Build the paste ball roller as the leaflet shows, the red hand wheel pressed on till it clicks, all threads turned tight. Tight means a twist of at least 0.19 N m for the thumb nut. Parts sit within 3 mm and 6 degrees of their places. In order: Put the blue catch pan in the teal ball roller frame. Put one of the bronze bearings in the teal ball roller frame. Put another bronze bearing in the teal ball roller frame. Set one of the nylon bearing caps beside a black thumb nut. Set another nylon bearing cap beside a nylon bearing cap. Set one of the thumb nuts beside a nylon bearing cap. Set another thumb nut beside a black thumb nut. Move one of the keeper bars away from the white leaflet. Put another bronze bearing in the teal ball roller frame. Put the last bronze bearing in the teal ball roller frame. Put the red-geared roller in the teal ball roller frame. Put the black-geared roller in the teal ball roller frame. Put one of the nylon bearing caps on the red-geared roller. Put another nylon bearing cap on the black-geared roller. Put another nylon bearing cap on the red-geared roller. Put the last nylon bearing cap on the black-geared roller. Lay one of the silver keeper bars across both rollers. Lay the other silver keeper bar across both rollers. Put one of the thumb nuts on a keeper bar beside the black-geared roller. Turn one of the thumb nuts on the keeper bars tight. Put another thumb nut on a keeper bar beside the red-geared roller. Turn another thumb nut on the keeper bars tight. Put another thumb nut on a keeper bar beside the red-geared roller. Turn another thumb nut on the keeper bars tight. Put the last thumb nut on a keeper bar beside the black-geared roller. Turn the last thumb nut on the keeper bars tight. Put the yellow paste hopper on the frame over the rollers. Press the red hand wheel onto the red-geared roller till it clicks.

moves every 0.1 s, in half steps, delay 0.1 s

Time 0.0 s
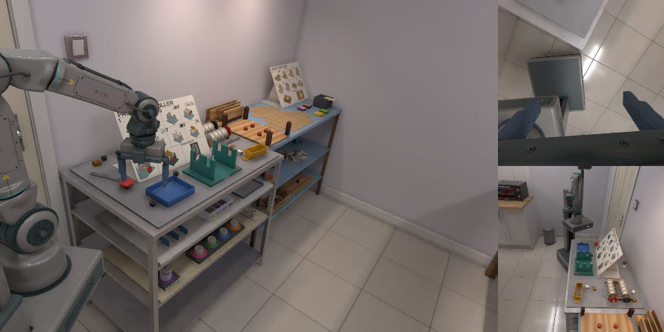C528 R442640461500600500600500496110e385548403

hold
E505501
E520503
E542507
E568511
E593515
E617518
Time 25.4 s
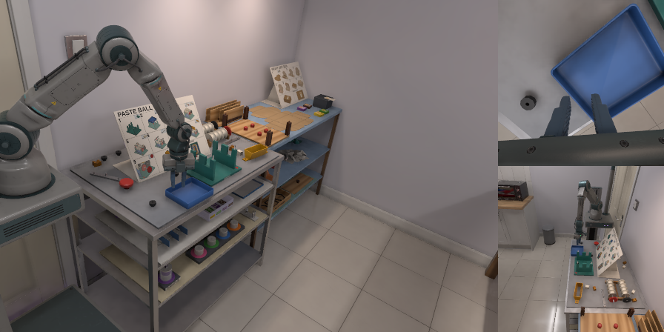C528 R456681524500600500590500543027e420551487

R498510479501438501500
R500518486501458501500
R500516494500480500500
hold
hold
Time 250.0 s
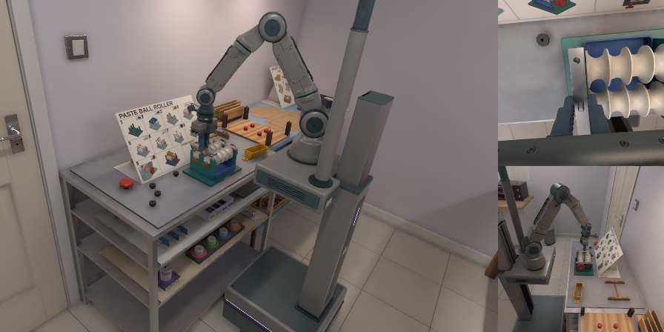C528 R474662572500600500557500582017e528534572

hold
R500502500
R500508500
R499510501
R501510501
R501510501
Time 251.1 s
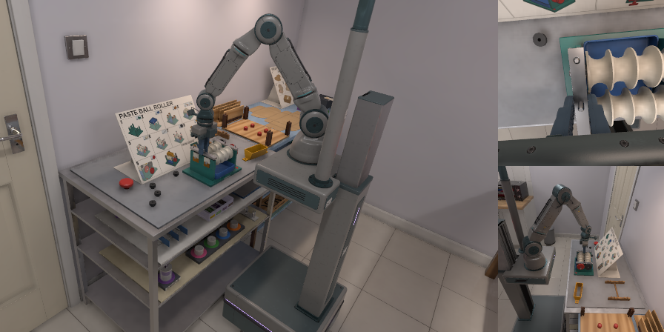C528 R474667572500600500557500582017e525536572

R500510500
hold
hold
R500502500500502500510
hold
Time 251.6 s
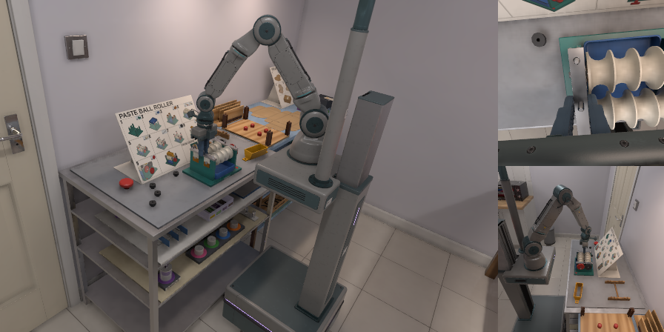C528 R474669572500600500557500582017e523537572

hold
hold
R501498501
R501482501
R500458500500498500500
R488438492500478500500
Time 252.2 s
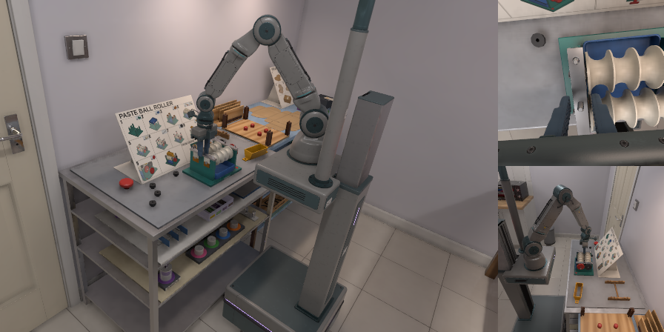C528 R474668572500600500558500582027e524537572

R471430481500454500500
R447468463500438500500
R422522448500432500514
R408562438500432500500
R402572435500432500500
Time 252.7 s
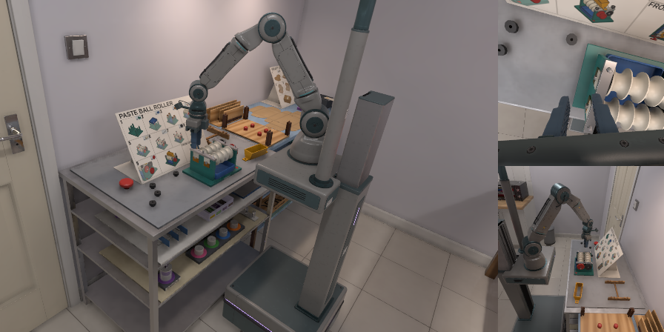C528 R464659565500600500522500598042e524537572

R406570433500434500500
R408570435499434501500
R406570436500434503500
R406570439500436503500
R426564450499448501500
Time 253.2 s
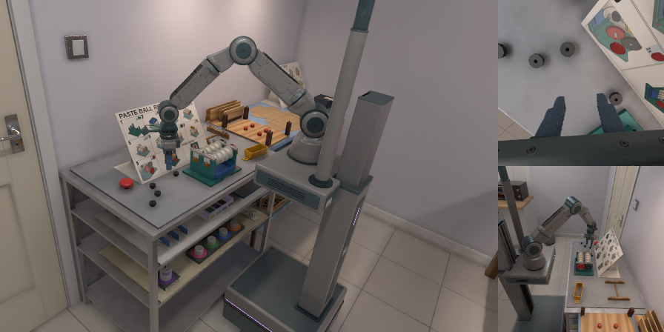C528 R439677549501600500463500593041e502560569

R454556467499466501500
R478536485500484503500
hold
R499502499
R500500503500500500500
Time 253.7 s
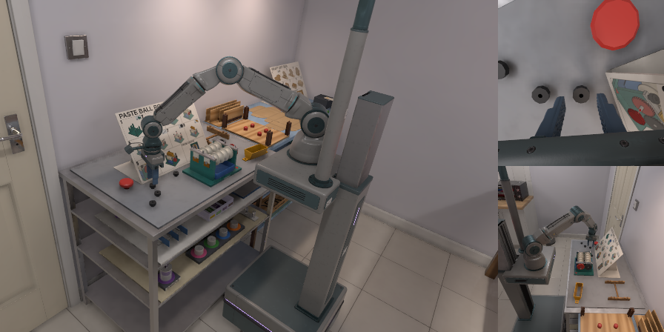C528 R428688541500600500439500579041e493576566

hold
R500500500
R500512500
R500530500
R500538500
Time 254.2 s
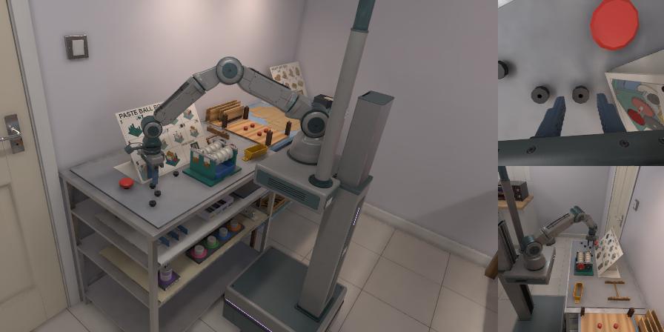C528 R428689541500600500439500579041e493577566

R500532500
R500520500
hold
hold
R501498501500500500460
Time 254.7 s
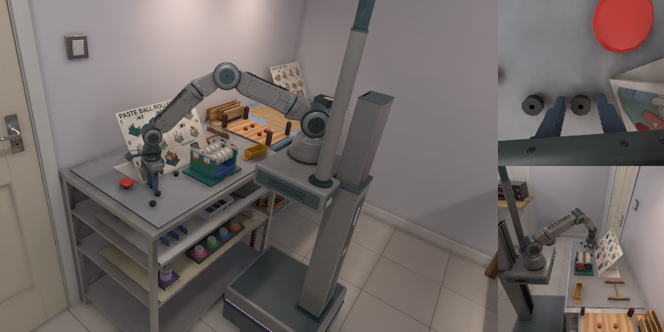C528 R428696541500600500439500579041e491581565

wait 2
R500500500
hold
R500490500
R500474500
R500464500
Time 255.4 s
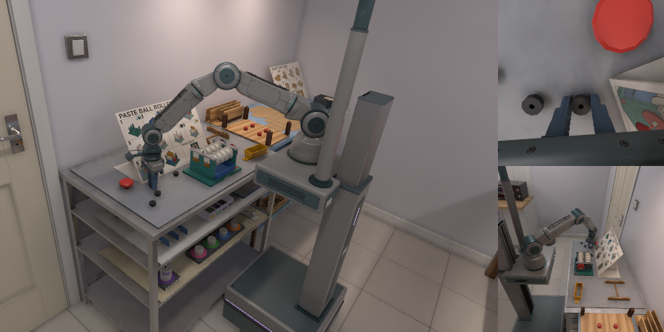C528 R428695541500600500439500579025e491581565

R500464500
R500474500
hold
hold
hold
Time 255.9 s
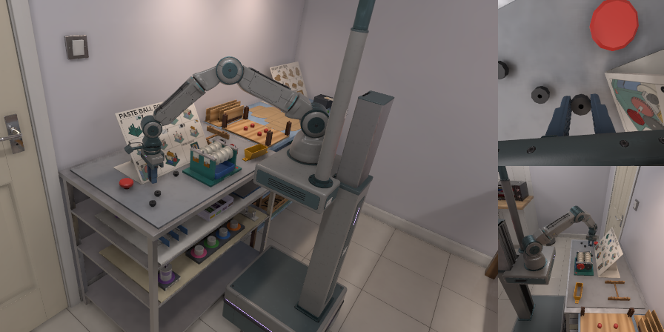C528 R428688541500600500439500579025e493576566

R500474500500488500500
R503444503500470500500
R513408515500446500500
R528394535500428500500
R548404562500420500500
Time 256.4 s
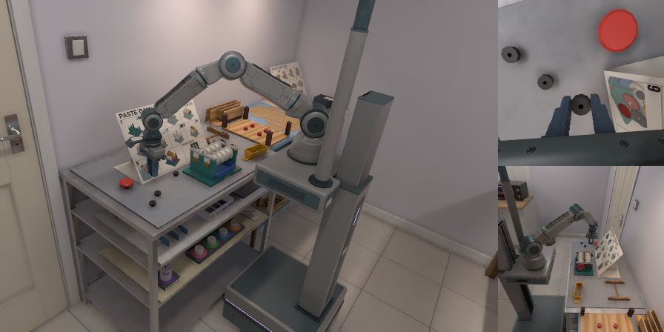C528 R429678542500600500424500565025e496570569

R570432586500418500500
R582460600500420500500
R585474605499424499500e568450594
R586480607500426497500e570460591
R585482608501428499500
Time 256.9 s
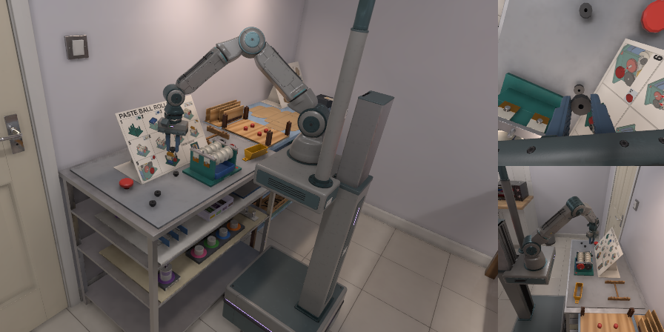C528 R446662563499600500400499500025e512551590

R586482607500428500500
R585482605500426500500
R586482607500426500500
R585482605501428499500
R581484598501432499500
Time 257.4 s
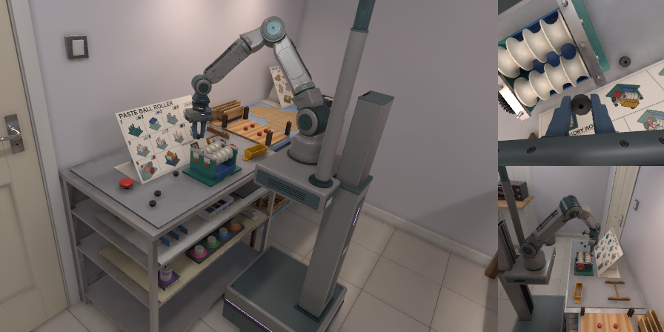C528 R468657591499600500421500439025e534543609

R570490589500436500500
R548512562499448499500
R528532535499462499500
R509536511501476499500
R501524501501488501500
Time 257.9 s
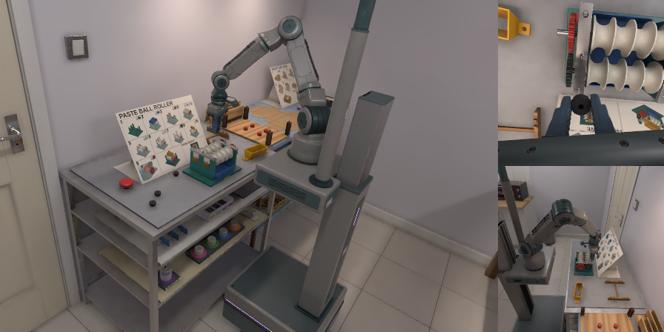C528 R484658609500600499461500408025e550542621

R500512500
R501508501500500500500
hold
hold
hold
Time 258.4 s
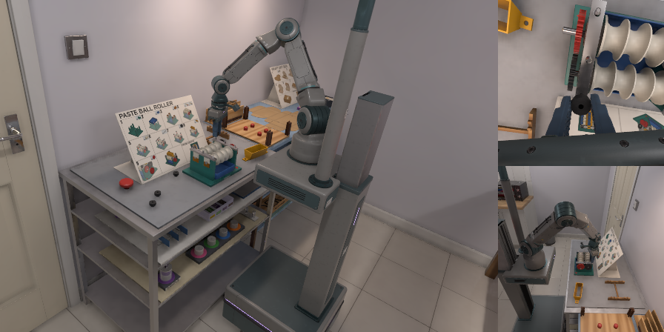C528 R484662610500600500466500406025e548544622

R499502501
R499506501
R499510499
R499510499
R500512500
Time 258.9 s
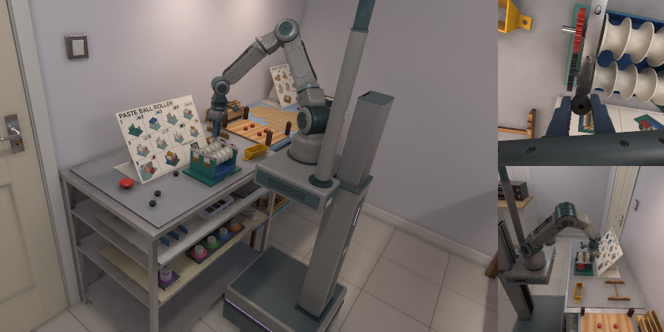C528 R484663610500600500466500406025e548545623

R501512501
R501510499
R500506500
hold
hold
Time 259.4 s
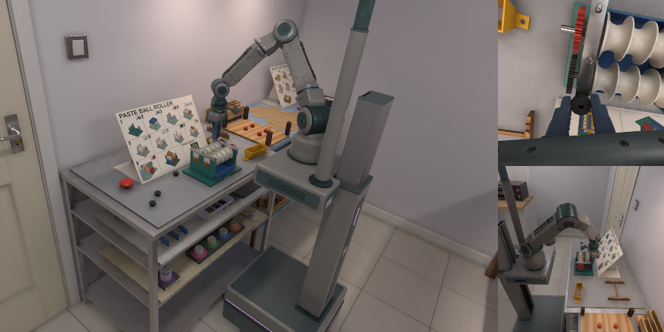C528 R484665610500600500466500406025e546546623

R500502500500548500500
R500500500500596500500
R500500500500622500500
R500500500500622500500
R500500500500622500500
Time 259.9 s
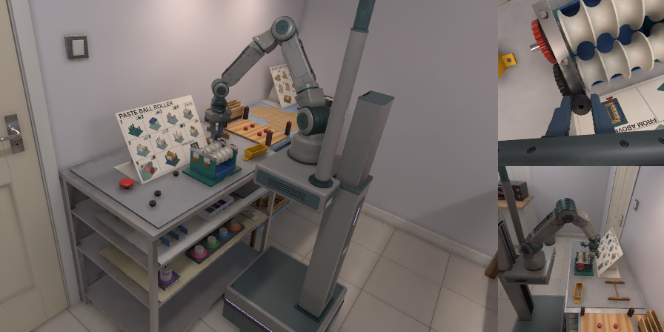C528 R484665610500600500416500446025e544543618

R500500500500622500500
R500500500500622500500
R500500500500622500500
R500500500500622500500
R500500500500622500500
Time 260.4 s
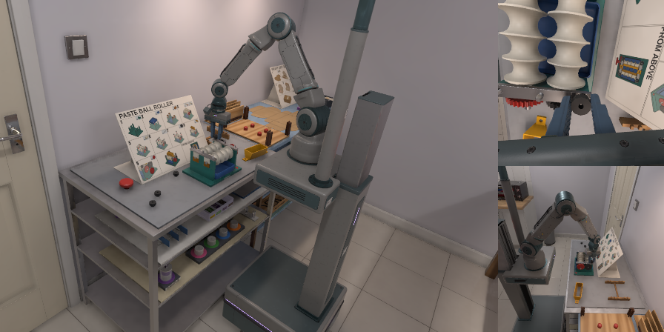C528 R484665610500600500414500550025e539538606

R500500500500622500500
R500500500500622500500
R500500500500622500500
R500500500500622500500
R500500500500622500500
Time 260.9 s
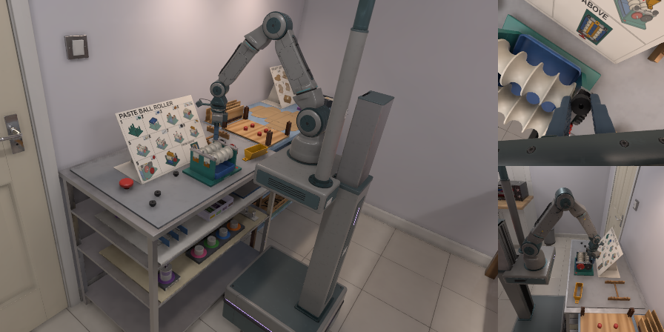C528 R484665610500600500505499600025e534536596

R500500500500622500500
R500500500500622500500
R500500500500622500500
R500500500500622500500
R500500500500622500500
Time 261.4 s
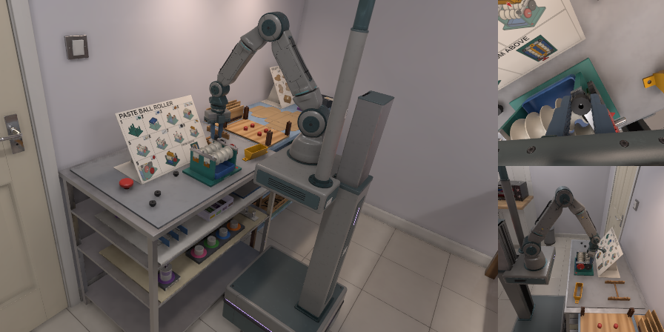C528 R484665610501600500591499541025e530535586

R500500500500622500500
R500500500500622500500
R500500500500622500500
R500500500500622500500
R500500500500622500500
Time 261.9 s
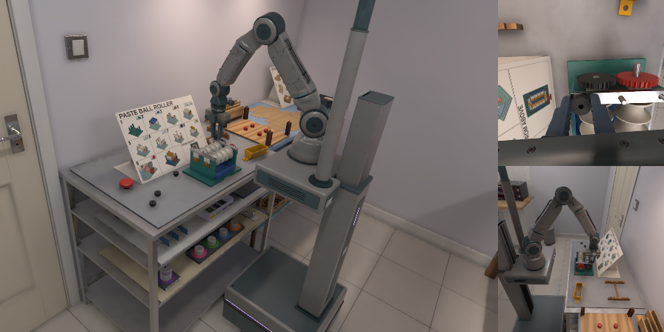C528 R484665610500600500571500429025e524537575

R500500500500622500500e485508466
R500500500500622500500
R499500501500622500500
R499500501500622500500
R499500501500618500500
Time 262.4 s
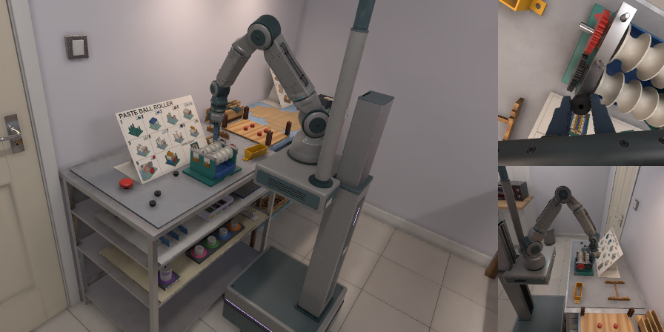C528 R484665610500600500480500402025e521539567

R499500501500600500500
R499500501500576500500e479522458
R499500501500542500500
R499500501500516500500
hold
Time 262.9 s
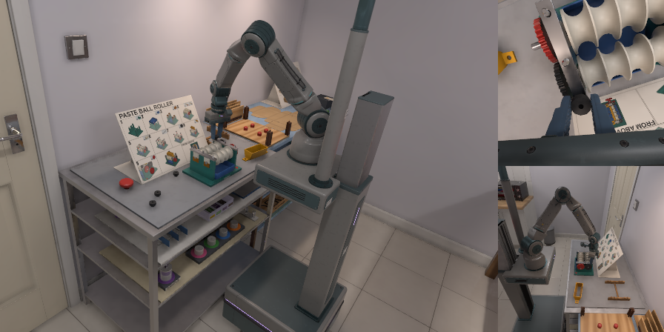C528 R484665610500600500423500436025e516544558

hold
R499500501500498500510
R499500501500498500509
hold
hold
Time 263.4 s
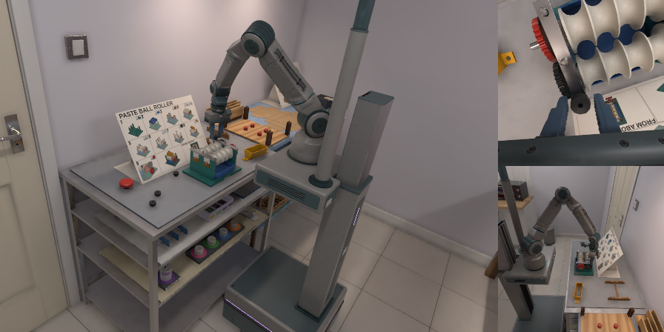C528 R484665610500600500423500436034e516544557

R501500501500492500500
R501500501500454500500
R500500500500410500500
R500500500500388500500
R500498500500384500500
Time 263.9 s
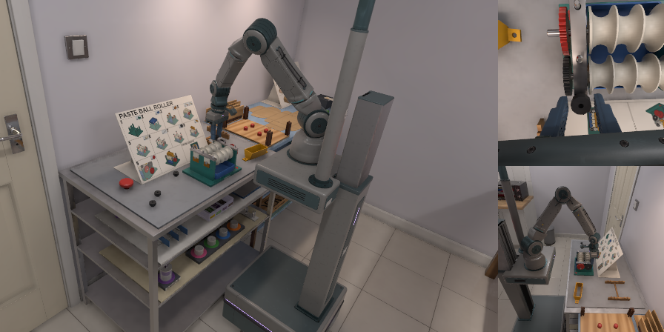C528 R484665610500600500456500410034e517542561

R501500499500384500500
R500498500500382500500
R501500501500384500500
R500500500500384500500
R501500499500384500500
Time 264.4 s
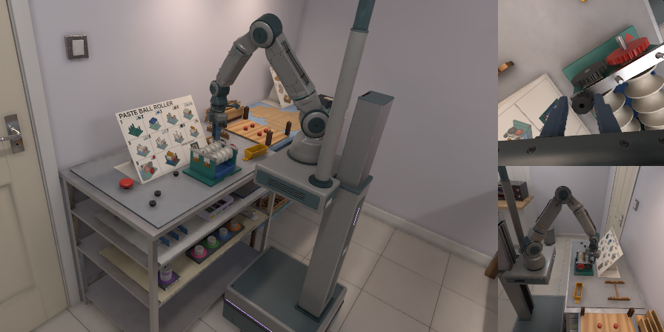C528 R484665610500600500555500417034e522538571

R500498500500384500500
R500500500500384500500
R500500500500384500500
R500500500500384500500
R500498500500384500500
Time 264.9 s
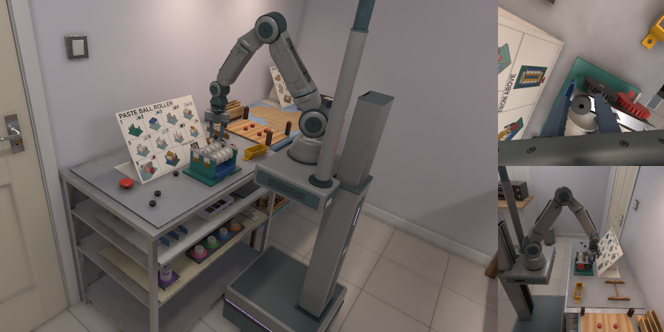C528 R484665610500600501600500506034e527536580

R500500500500384500500
R500500500500384500500
R501500501499384499500
R501500501499384499500
R500500500500384500500
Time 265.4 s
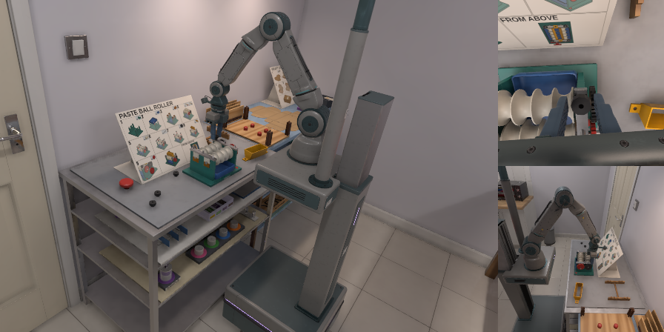C528 R484665610500600500545500589034e531535589

R501500499500384500500
R501500499500384500500
R500500500500382500500
R500500500500382500500
R500500500500384500500
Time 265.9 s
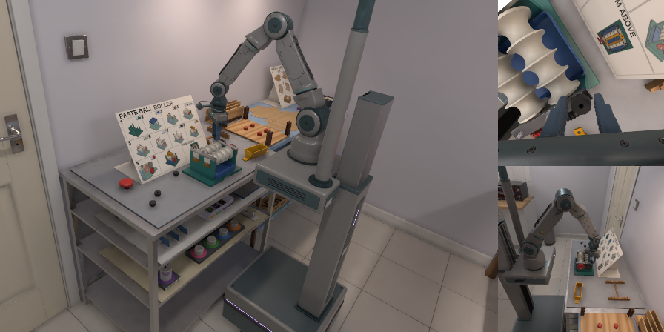C528 R484665610500600500445500583034e535536598

R500500500500384500500
R500500500500384500500
R500500500499384501500
R501500501500384500500
R501500501500384500500
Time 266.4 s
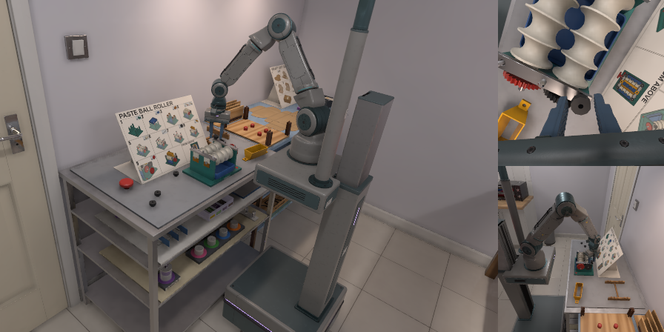C528 R484665610500600500401500484034e541539610

R500500500500384500500
R500500500500384500500
R500500500500384500500
R500500500499384501500
R500500500499388501500
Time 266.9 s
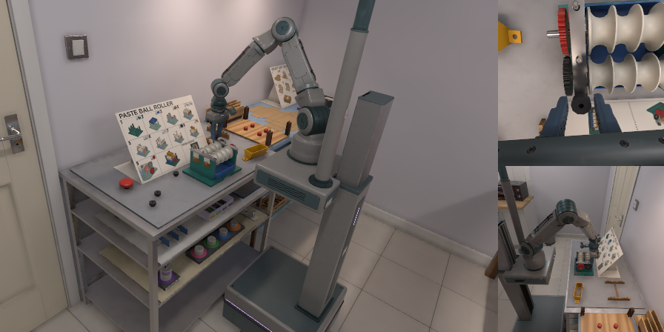C528 R484665610500600500455500411034e544543619

R500500500500404500500
R500500500500428500500e511526535
R499500499500460500500
R501500501500486500500
hold
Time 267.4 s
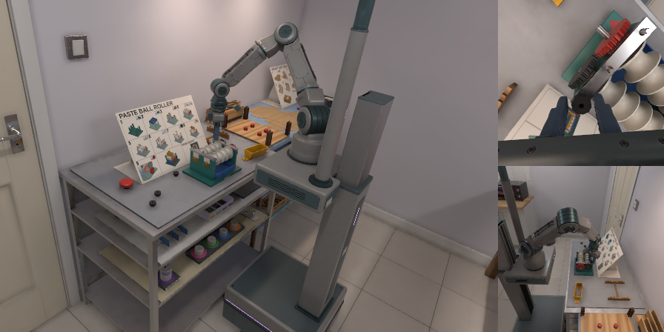C528 R484665610500600500518500402034e548549628

hold
R500500500
hold
R500500500500508500466
R500500500500546500500
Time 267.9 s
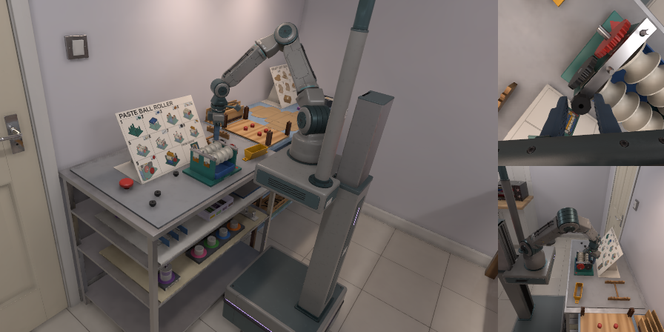C528 R484665610500600500517500401033e548549628

R500500500500588500500
R500502500500612500500
R500500500500616500500
R500500500500616500500
R500500500500618500500
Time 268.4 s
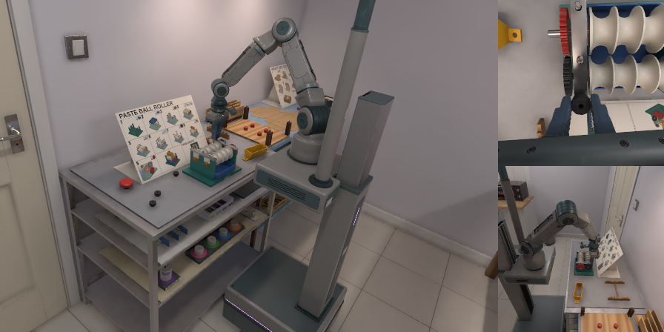C528 R484665610500600500439500421025e545544620

R500500500500618500500
R500500500500616500500
R500500500500616500500
R500500500500616500500
R500500500500616500500
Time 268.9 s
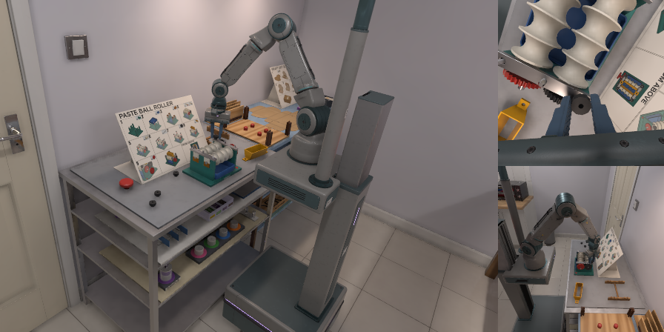C528 R484665610500600500401500513025e540539609

R500500500500616500500
R500500500500616500500
R500500500500618500500
R500500500500618500500
R500500500500616500500
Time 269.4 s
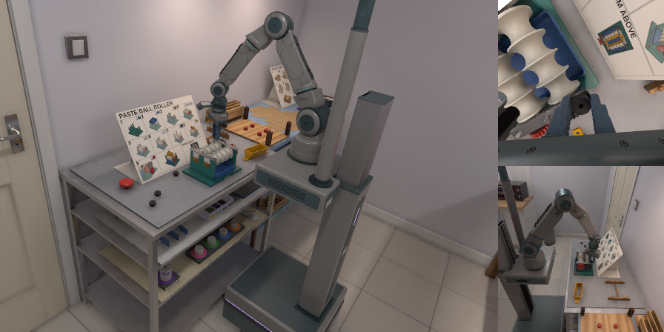C528 R484665610500600500462500593025e536536599

R500500500500616500500
R500500500500616500500
R500500500500616500500
R500500500500616500500
R500500500500616500500
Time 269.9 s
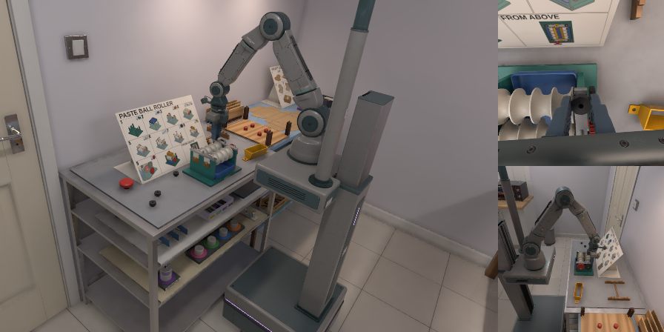C528 R484665610500600501561499579025e531535590

R500500500500616500500
R500500500500616500500
R500500500500616500500
R500500500500616500500
R500500500500616500500
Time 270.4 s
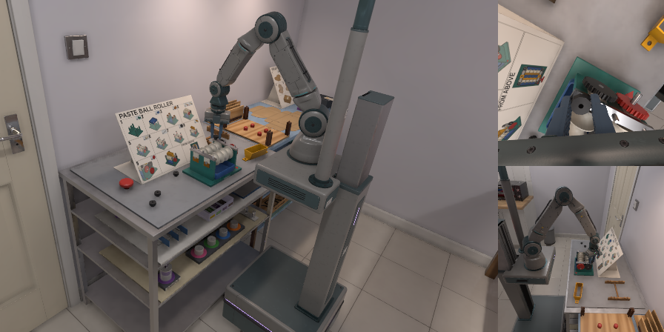C528 R484665610501600500599499487025e527536581

R500500500500616500500
R500500500500616500500
R500500500500616500500
R499500501500618500500
R499500501500618500500
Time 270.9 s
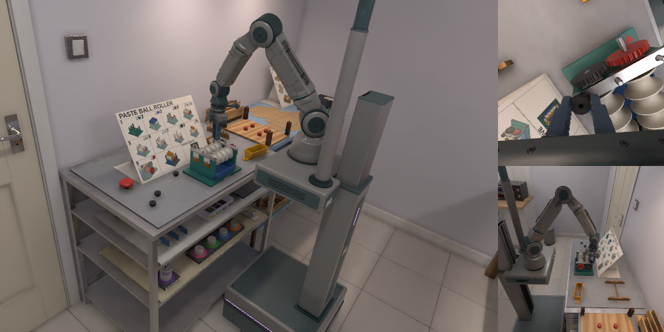C528 R484665610500600500539500408025e522538571

R499500501500616500500e485512466
R499500501500616500500
R499500501500612500500
R499500501500596500500
R499500501500572500500e479524458
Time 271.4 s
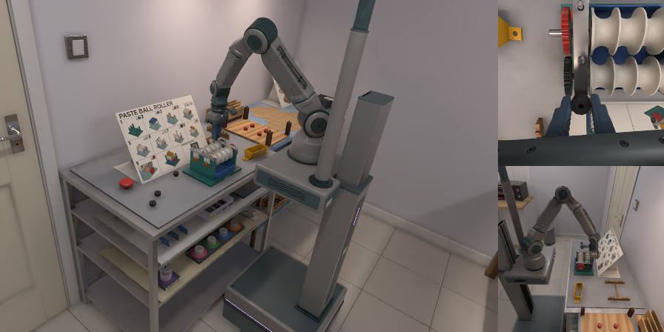C528 R484665610500600500442500419025e518542562

R499500501500540500500
hold
hold
R499500501500500500510
R499500501500500500509
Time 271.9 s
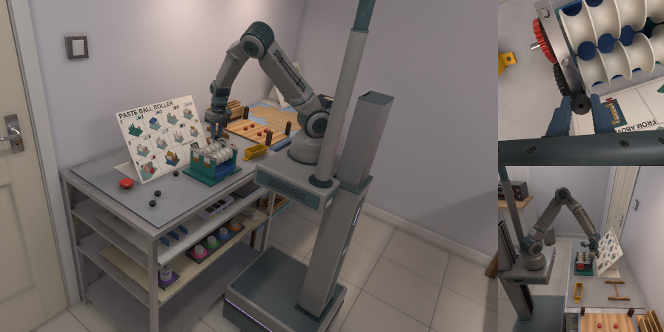C528 R484665610500600500423500436025e515545556

hold
hold
R503500500500490500500
R500500500500452500500
R500500500500412500500
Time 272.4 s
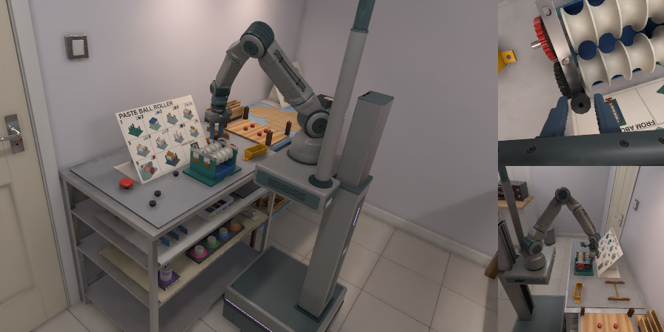C528 R484665610500600500426500432034e515545557

R501500501500390500500
R501500501500386500500
R500500500501384501500
R500500500500384500500
R500498500500386500500
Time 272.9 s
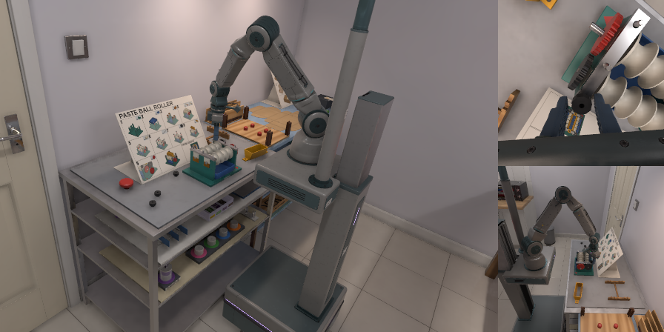C528 R484665610500600500516500401034e520540566

R500498500500386500500
R500500500500386500500
R500500500500384500500
R500500500500384500500
R501500499500386500500
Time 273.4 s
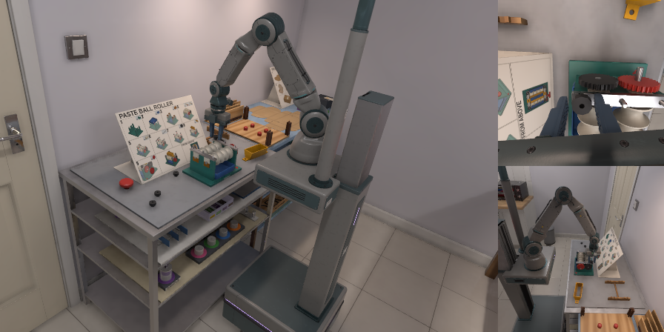C528 R484665610500600501593500463034e524537575

R500500500500386500500
R500498500500386500500
R501498501499386499500
R501500501499386499500
R500500500500386500500
